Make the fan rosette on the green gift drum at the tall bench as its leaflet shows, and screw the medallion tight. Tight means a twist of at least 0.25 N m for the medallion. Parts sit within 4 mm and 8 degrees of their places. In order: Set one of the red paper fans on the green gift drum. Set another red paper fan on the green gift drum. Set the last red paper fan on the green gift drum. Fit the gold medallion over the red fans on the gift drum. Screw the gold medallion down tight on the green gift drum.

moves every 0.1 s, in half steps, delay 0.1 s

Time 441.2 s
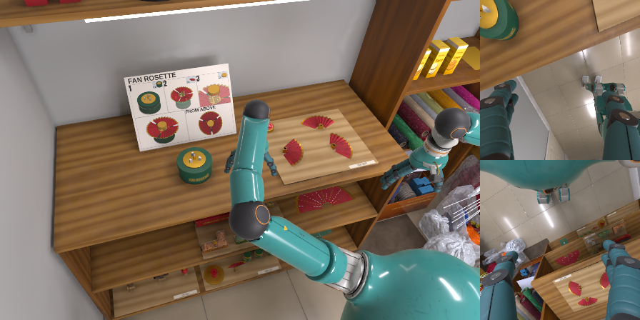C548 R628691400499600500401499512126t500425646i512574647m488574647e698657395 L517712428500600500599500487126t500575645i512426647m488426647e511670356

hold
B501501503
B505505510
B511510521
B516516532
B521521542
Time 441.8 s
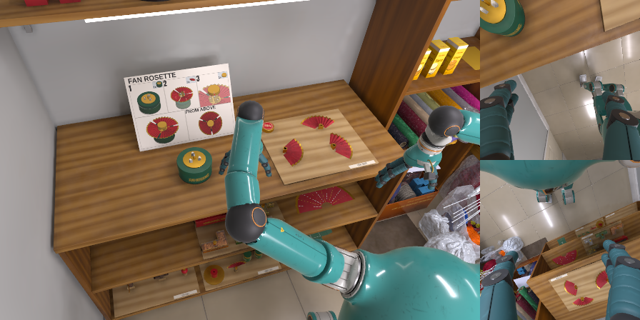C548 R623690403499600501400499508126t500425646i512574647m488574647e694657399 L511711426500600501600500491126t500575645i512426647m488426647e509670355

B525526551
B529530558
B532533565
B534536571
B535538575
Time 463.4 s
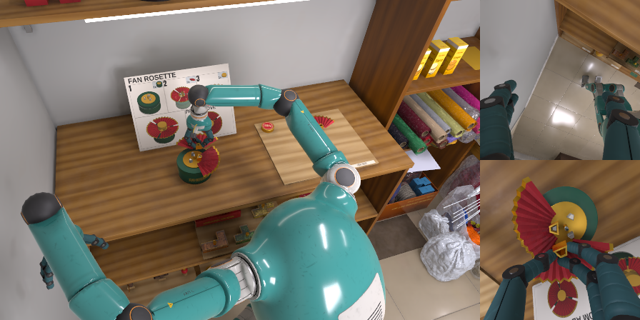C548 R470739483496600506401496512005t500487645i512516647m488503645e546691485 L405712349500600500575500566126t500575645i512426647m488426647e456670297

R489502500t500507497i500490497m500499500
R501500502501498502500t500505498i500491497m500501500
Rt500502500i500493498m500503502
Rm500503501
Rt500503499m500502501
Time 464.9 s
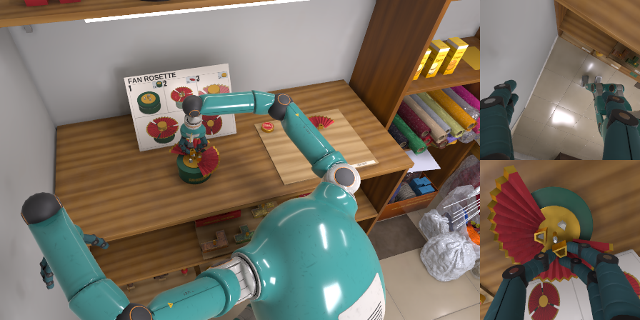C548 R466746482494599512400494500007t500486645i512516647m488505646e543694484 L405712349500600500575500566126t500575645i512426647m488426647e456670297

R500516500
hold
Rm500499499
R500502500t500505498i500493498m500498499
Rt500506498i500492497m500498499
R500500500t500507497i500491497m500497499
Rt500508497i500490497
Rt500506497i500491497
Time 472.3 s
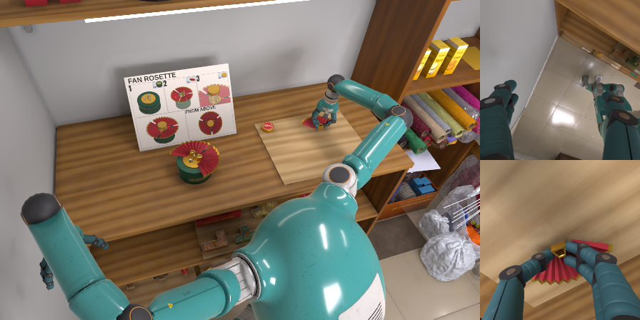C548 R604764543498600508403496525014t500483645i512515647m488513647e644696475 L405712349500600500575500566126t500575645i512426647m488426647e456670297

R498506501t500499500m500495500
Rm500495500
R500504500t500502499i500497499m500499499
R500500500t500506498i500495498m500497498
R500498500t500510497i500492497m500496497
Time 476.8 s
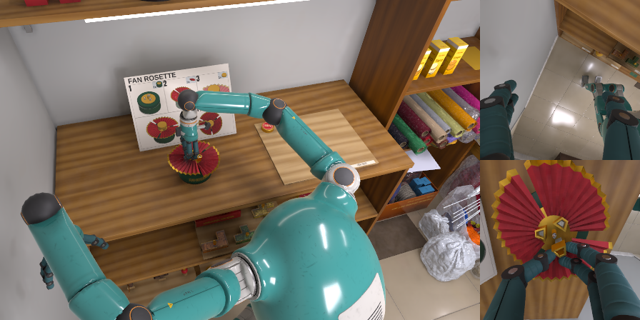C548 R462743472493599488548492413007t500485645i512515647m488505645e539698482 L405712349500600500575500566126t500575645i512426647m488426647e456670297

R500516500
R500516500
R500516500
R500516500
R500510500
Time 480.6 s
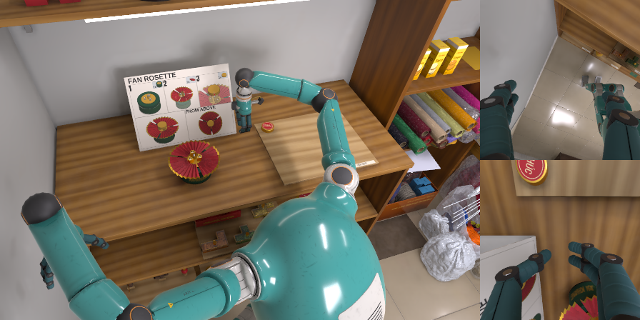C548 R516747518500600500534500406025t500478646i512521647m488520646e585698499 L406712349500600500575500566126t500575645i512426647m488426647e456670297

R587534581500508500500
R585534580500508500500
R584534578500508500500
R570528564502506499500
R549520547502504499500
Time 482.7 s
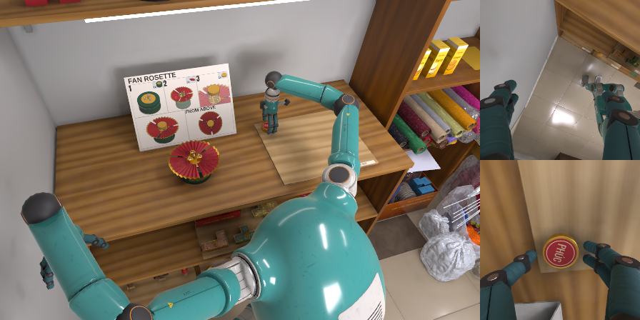C548 R544764539500600500526500403072t500455646i512544647m488544646e606704498 L406712349500600500575500566126t500575645i512426647m488426647e456670297

hold
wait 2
R501498502t500505500i500495500m500495500
hold
Rt500505500i500495500m500495500
Rt500505500i500495500m500495500
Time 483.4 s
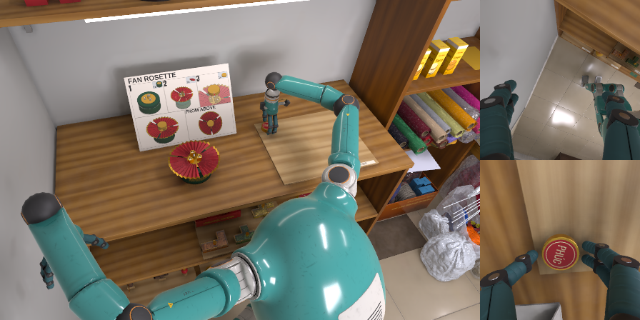C548 R544764539500600500526500403066t500458646i512541647m488541646e606704498 L406712349500600500575500566126t500575645i512426647m488426647e456670297

Rt500505500i500495500m500495500
Rt500505500i500495500m500495500
Rt500505500i500495500m500495500
Rt500502500i500495500m500495500
Rt500504499i500497499m500497500
Rt500513497i500491498m500492498
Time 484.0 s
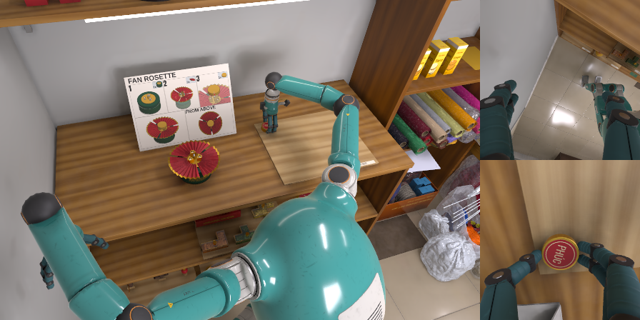C548 R544764539500600500526500403053t500464646i512534647m488534647e606704498 L406712349500600500575500566126t500575645i512426647m488426647e456670297

Rt500522494i500485497m500486497
Rt500523493i500483496m500484496
R500498500t500523494i500482496m500482496
R500494500
R500490500
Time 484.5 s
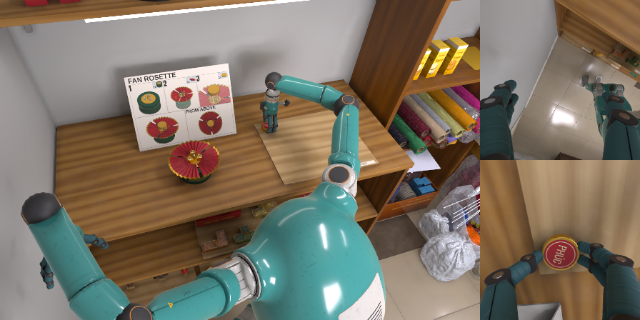C548 R544764539500600500526500403050t500466645i512533646m488533646e606704498 L406712349500600500575500566126t500575645i512426647m488426647e456670297

R499484498
R497464497
R489446494500496500500
R464438470500486500500
R436440444500476500500
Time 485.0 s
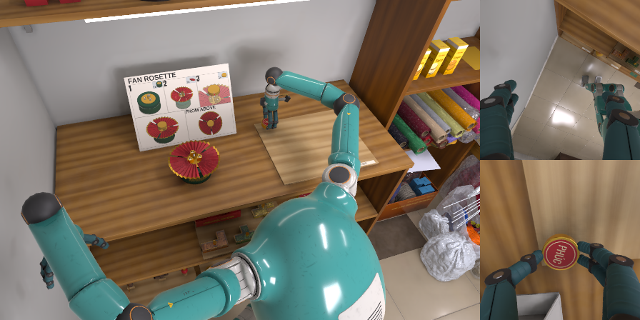C548 R543757538500600500527500404050t500466645i512533646m488533646e605702498 L406712349500600500575500566126t500575645i512426647m488426647e456670297

R417450428500470500500e450482503
R410462422499468498500e436482502
R409468421499466498500e429486501
R408468419500466500500e426488498
R406468420498466501500e423486493
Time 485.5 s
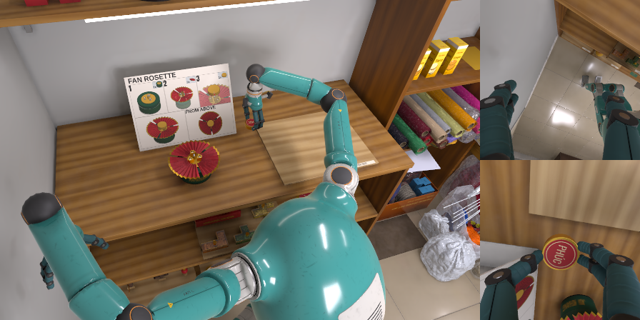C548 R521745520501600500552500414050t500466645i512533646m488533646e591698499 L405712349500600500575500566126t500575645i512426647m488426647e456670297

R406476420498466501500
R405482420500466500500
R406488420500466500500
R406494418500464500500e407490469
R406500418501464502500
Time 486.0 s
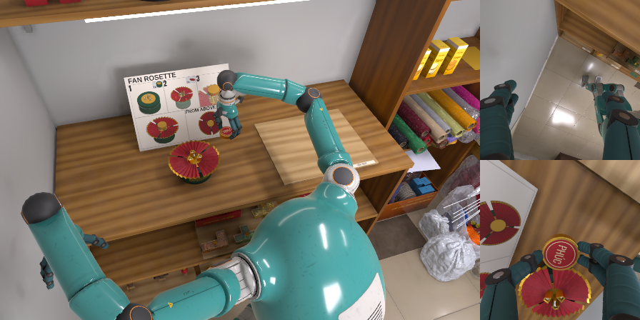C548 R495738499501600500576499435050t500466645i512533646m488533646e567696496 L405712349500600500575500566126t500575645i512426647m488426647e456670297

R404504418501466502500
R407508421498468501500
R426508435500472500500
R446504453501480502500e448500463
R472502475501490502500e476494479
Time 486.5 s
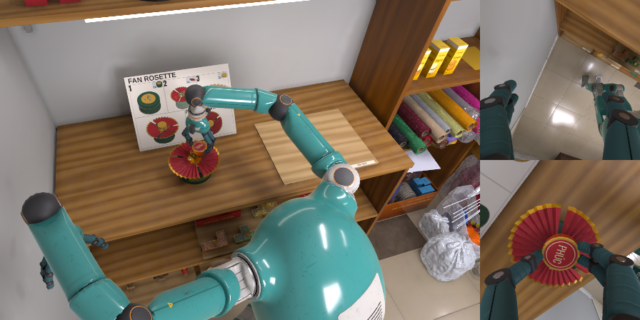C548 R471740479501600500592499461050t500466645i512533646m488533646e543696484 L405712349500600500575500566126t500575645i512426647m488426647e456670297

hold
R500500500
hold
hold
R499504503
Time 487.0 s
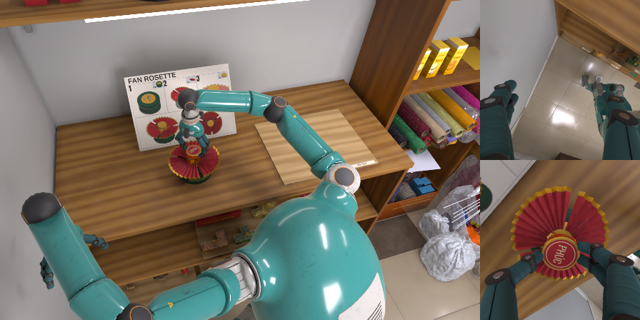C548 R467740476500600500594500466050t500466645i512533646m488533646e539695482 L405712349500600500575500566126t500575645i512426647m488426647e456670297

R499512503499500498500
R501514502
R501514502
R501514502
R500512500
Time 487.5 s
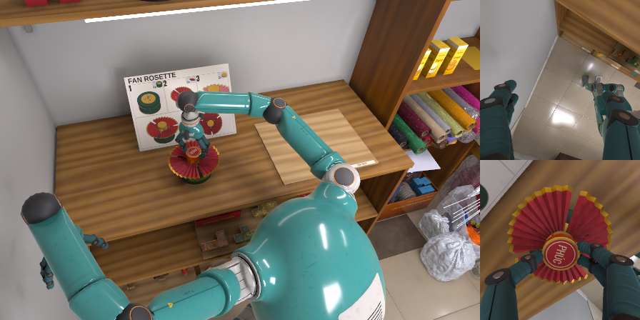C548 R467743476501600500594499466050t500467645i512533646m488533646e539697482 L405712349500600500575500566126t500575645i512426647m488426647e456670297

R498508501
hold
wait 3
R498506501499524498500
R499506503499554498500
R499506503502582499500
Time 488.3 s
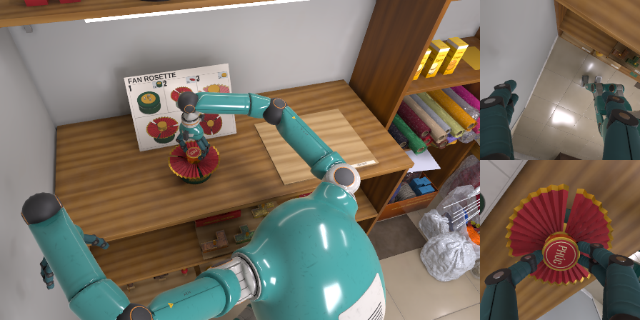C548 R467743476502600499589498454050t500467645i512533646m488533646e539697482 L406712349500600500575500566126t500575645i512426647m488426647e456670297

R501506502502602499500e507492501
R501506502500612500500
R502506504500614500500
R502506504499614498500e507490501
R501506502499614498500
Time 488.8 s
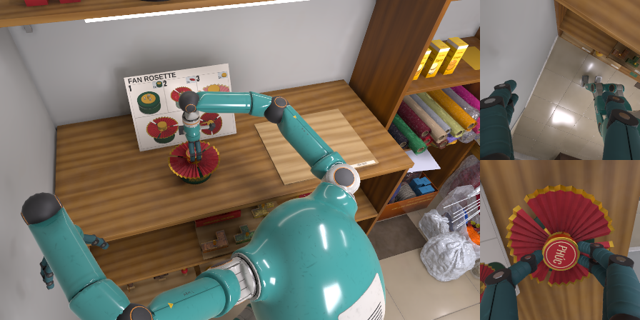C548 R467743476500600499515499401050t500467645i512533646m488533646e540696483 L406712349500600500575500566126t500575645i512426647m488426647e456670297

R503506501500614500500
R503506501500614500500
R503506501499614498500e504490500
R503506501499614498500
R503506501499614498500
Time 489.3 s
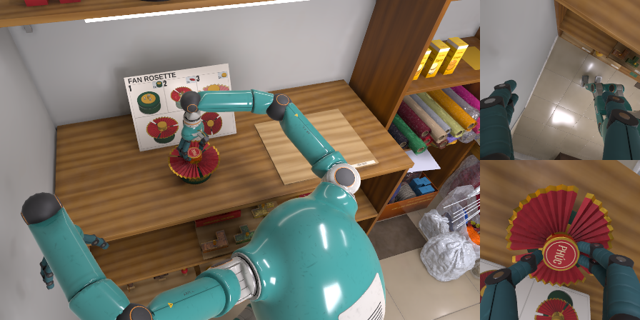C548 R467743476499600499422498437050t500467645i512533646m488533646e542693483 L406712349500600500575500566126t500575645i512426647m488426647e456670297

R502506499499614498500e503486497
R502506499499614498500
R502506499500614500500
R502506499502614499500
R502506499499614498500e500486494
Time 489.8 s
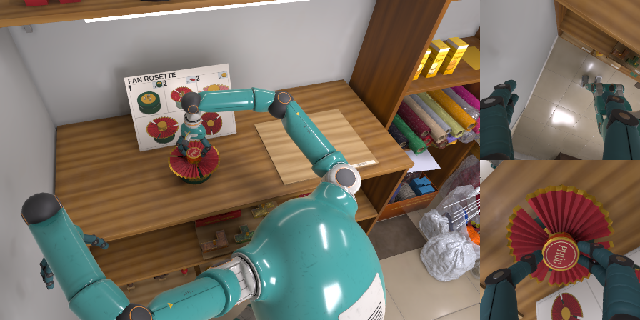C548 R467743476498600500406498535050t500467645i512533646m488533646e543690482 L406712349500600500575500566126t500575645i512426647m488426647e456670297

R502506499499614498500
R502506499500614500500
R499506498500614500500e494484490
R499506498499614498500
R500506500499614498500
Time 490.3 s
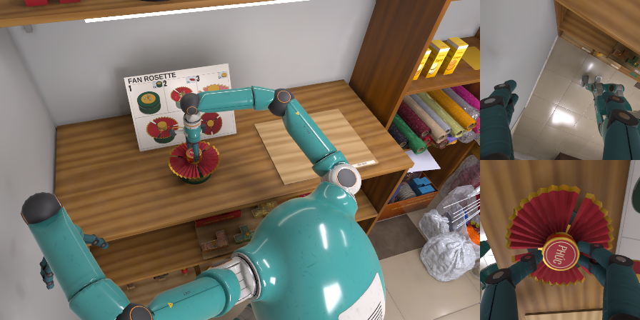C548 R467743476499600502483498599050t500467645i512533646m488533646e542686480 L406712349500600500575500566126t500575645i512426647m488426647e456670297

R500506500499614498500e495486489
R498506501500614500500
R498506501502610499500
R498506501501592497500
R498506501499570498500e495490489
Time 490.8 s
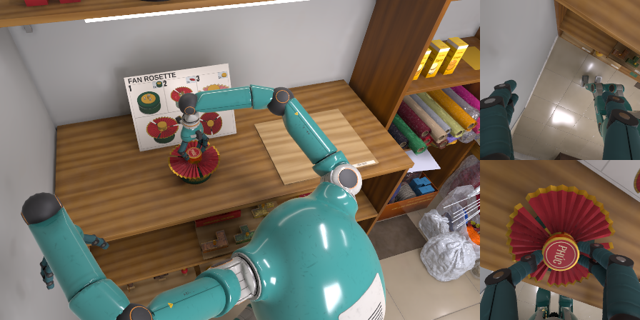C548 R467743476501600502574498567050t500467645i512533646m488533646e541683477 L406712349500600500575500566126t500575645i512426647m488426647e456670297

R500506500500540500500
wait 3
Rt500511498i500491498m500490498
R500504500t500499500i500499500m500499500
Rt500499500i500501500m500501500
Rt500498500i500503500m500503500
Rt500497500i500504500m500504500
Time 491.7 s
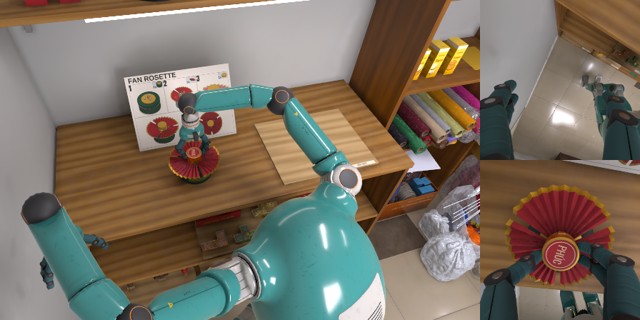C548 R467744476501600501588499547053t500464645i512535646m488535646e541681476 L406712349500600500575500566126t500575645i512426647m488426647e456670297

Rt500497500
Rt500497500
hold
R500498500i500501500
R500496500
R500496500500488500500
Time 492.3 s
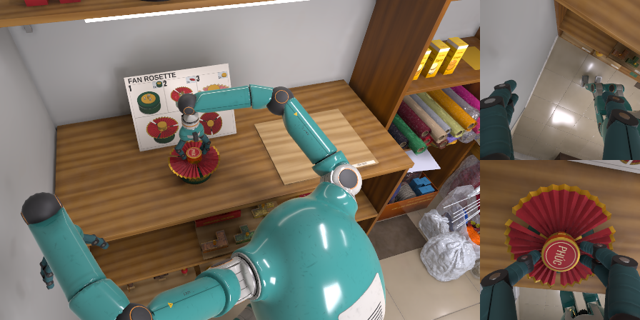C548 R467744476501600501588498547060t500461645i512538646m488538646e540681476 L406712349500600500575500566126t500575645i512426647m488426647e456670297

R500498500498462501500
R501500502498434501500
R500502500498408501500
R502504499498392501500e504512509
R502502499498388501500
